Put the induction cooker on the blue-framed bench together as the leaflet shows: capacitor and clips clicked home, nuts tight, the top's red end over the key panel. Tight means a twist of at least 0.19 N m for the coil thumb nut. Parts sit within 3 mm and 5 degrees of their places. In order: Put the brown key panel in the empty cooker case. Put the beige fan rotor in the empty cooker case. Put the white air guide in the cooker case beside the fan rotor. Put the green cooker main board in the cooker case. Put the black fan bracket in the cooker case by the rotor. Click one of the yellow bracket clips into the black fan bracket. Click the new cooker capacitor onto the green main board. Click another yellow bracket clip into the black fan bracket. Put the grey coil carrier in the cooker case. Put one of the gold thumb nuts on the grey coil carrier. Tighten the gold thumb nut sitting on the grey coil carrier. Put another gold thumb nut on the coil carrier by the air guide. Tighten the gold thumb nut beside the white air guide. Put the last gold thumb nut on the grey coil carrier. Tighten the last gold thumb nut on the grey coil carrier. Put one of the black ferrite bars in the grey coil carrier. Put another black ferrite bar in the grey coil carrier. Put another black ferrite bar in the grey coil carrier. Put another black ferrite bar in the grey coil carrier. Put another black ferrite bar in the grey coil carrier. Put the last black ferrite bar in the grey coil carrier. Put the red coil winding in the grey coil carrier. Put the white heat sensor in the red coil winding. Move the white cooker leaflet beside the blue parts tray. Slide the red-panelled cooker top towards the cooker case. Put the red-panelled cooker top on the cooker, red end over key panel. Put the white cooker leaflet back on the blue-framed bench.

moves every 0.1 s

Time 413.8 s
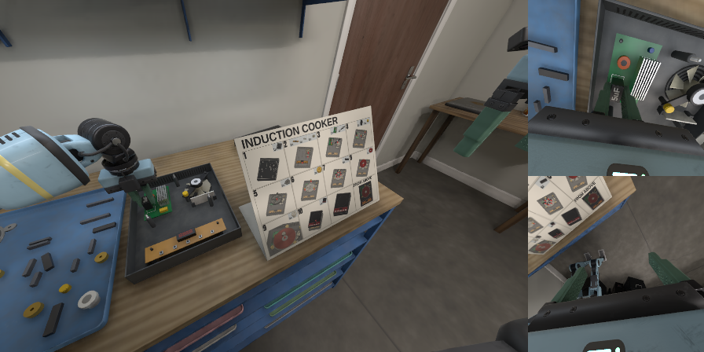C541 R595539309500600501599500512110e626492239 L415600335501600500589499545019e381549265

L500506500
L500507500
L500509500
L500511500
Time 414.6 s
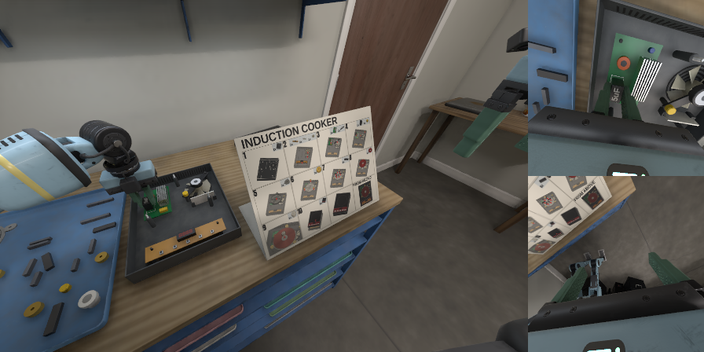C541 R595539309500600501599500512110e626492239 L415601335501600500589499545019e381549266

hold
L500500499
hold
hold
hold
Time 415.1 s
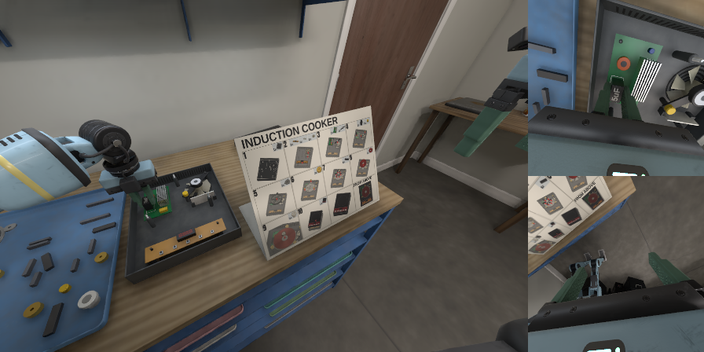C541 R595539309500600501599500512110e626492239 L415601335501600500590499545019e381549265

L500501499
hold
L500502499
hold
L500502499
L500502499
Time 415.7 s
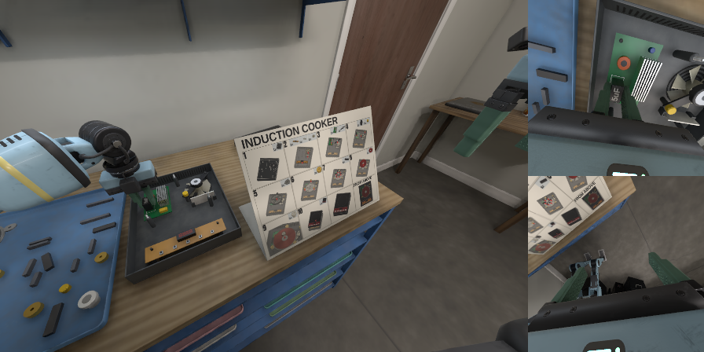C541 R595539309500600501599500512110e626492239 L415601335501600500590499545019e381550265

hold
L501502500
L500503501
hold
L500502501
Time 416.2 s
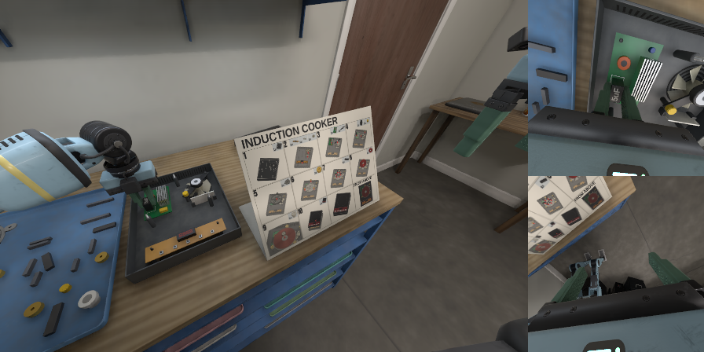C541 R595539309500600501599500512110e626492239 L415601335501600500589499545019e381550266

L499502501
hold
L500502500
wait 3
L500503500500501501500
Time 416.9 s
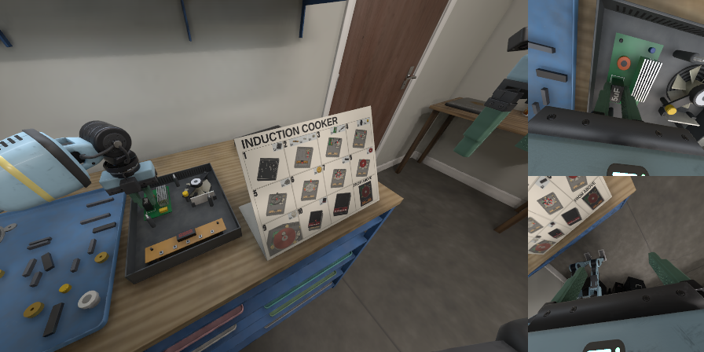C541 R595539309500600501599500512110e626492239 L415601335501600500590499545019e381550265

L500503499
L500505499
L500507499
L499509500
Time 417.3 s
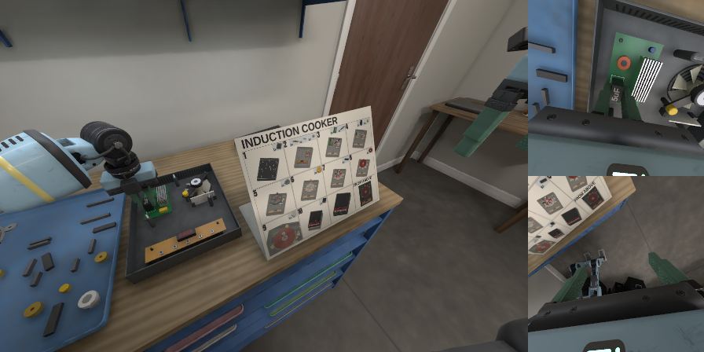C541 R595539309500600501599500512110e626492239 L415602335500600500590500544019e381550265

L499511500
L499512500
L499512499
L499515499
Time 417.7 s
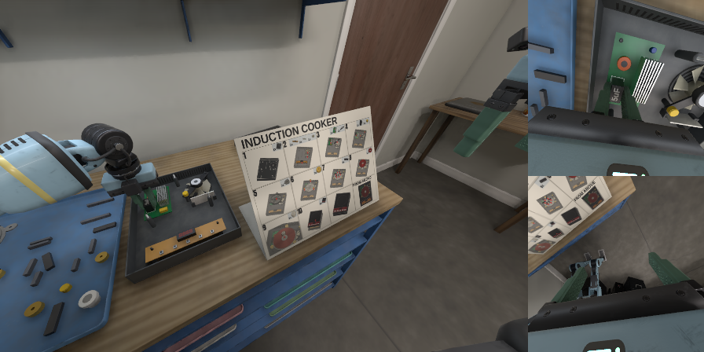C541 R595539309500600501599500512110e626492239 L414603335500600501590499544019e381550266

L500517499
L499501501500500500500
L499500500499500500500
hold
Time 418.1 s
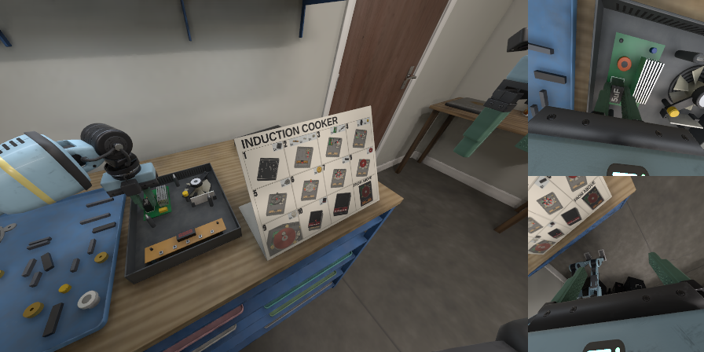C541 R595539309500600501599500512110e627492238 L415603335500600500590500544019e381550265

L500500500
hold
hold
L500500500500500500510
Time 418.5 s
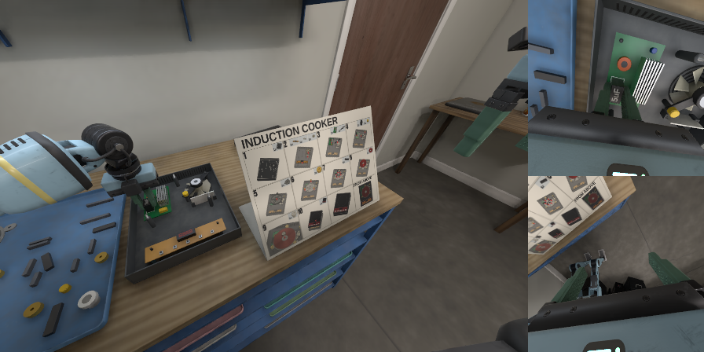C541 R595539309500600501599500512110e626492239 L415603335500600500590500544019e381550265

L500500499500500500508
hold
hold
L500497500
